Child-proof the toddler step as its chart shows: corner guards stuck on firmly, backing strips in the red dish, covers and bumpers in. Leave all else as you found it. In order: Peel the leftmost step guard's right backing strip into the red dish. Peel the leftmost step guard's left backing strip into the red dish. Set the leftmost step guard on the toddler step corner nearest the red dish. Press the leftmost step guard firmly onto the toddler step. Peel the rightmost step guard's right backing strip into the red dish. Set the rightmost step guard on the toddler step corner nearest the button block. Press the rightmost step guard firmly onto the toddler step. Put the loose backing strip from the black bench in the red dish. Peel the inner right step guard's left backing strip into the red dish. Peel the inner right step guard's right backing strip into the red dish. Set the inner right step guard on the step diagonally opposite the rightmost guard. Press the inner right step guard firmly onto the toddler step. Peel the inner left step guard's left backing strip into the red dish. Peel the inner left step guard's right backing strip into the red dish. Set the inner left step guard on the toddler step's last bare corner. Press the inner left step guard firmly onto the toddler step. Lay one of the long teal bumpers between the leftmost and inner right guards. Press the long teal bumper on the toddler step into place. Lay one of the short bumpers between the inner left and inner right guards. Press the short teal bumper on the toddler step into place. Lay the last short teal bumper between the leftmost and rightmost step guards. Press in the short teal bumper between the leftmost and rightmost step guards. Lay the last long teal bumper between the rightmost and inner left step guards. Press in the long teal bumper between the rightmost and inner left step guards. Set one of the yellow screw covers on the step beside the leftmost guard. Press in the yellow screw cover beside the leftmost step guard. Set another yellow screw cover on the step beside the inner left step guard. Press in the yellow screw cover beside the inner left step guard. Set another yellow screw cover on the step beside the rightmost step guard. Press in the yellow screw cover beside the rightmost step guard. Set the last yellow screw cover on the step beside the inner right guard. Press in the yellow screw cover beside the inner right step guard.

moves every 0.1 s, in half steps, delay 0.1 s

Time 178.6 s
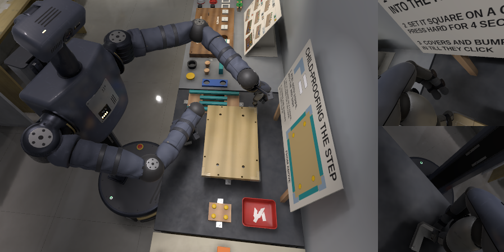C558 R470753389514599506401514491000t515539624i516553626m506543572r491540564l479539558e451689326 L559722414495600493421492439026t515473623i524432625m506432625r490460566l479461559e497664468

Rt501508497m500500497r500500497
Lt507514503
R508500498m500500497r499500497l500500498 L496554495t503507503i500501500m500501500e503510489
R510482497 L499534496t501499500i500504499m500503499r500500499e503500491
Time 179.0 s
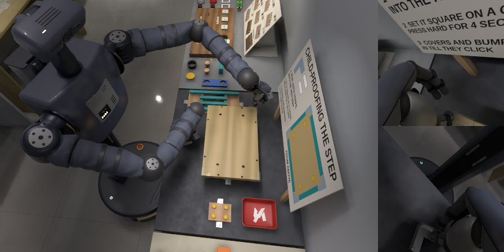C558 R470753389514599506401514491000t515538624i517552626m506544569r491540561l479540555e451689326 L559722414495600493421492439026t515473624i524432625m506432625r490460566l479461559e497664468

R510462493500508500500 L499510498t501487497i499509498m500508498r500500497l500500498
R514444479498534501500t501509498i501493498m500500497r500501498l500501498 L487488500505502503500t502478492i499513496m500512495l501500497
R517432461496560501500 L467468495501504502500t500503501i500497501m500498501r500500501l500500501
R519434452497578503500 L434464470490514509500
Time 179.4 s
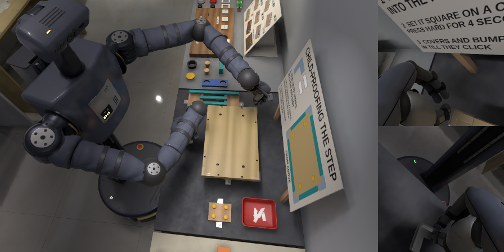C558 R473744386514599503401514507000t515538625i517552626m506544566r490540558l478540553e452686322 L558720414492600494421491440000t517458620i523443623m506442622r490460564l479461557e497663469

R522444449495584506500 L410478444479526519500l500500502
R528452448497584509500m500501500r500502499 L421482413470536526500m500497501e499498502
R534456448498584513500 L450476392462540526500e507498483
R537462445500584519500 L473464379457540524500e514504464
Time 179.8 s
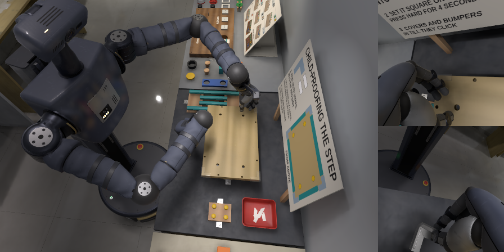C558 R478731375508599493422510562000t515538625i516552626m506544564r490542557l478541552e448683307 L541714400477595481413471460025t515473624i523434626m506434625r490460566l478461560e495661473

R536464441501584523500 L485456375456540522500e517510453
R539464442501582525500 L493446376455538516500e518504449
R541468441502580529500 L498442379454536512500
R543468441506578532500 L504436384450532509500
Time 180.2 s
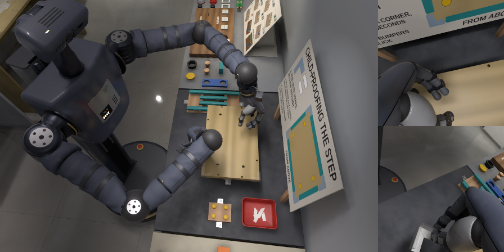C558 R485723363487599495471501596000t515538625i516552626m506545565r490543557l478541552e443681294 L538704373456582462412452497026t515474624i523434626m506433625r490460566l479461560e499662464

R543470441509578535500 L507436385448528508500
R544474440511576536500 L511434386445524504500
R544474438512574538500e475494468 L513436385444520502500
R546476438515572541500e479492471 L520446383440516502500
